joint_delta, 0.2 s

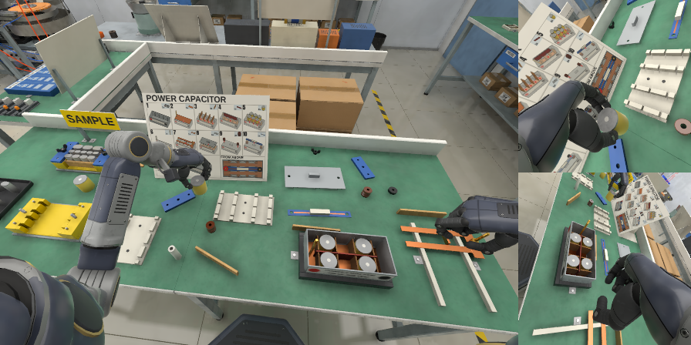R joints 94 61 -61 101 99 -105 -60, 332 -377 208, 0 0 -100, 41 91 0, 13, tips 17 27 106, 17 66 108, 6 44 74, -10 40 66, -22 40 59. L joints 54 36 -48 98 49 -88 -27, 497 241 118, -1 0 -100, -80 60 1, 37, tips 16 -19 124, 24 -72 126, 6 -71 125, -10 -43 56, -22 -41 51. Torso joints 591. Base. Head 6 50. Camera 109 8 647, 64 7 -77, 11 -99 0

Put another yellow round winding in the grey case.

R500501501500501500501501t501500500i500500500m500500500r500500499l500500500 L435506478523506499533485t501482496i499510497m500508498r500500500l500500500 B500500500
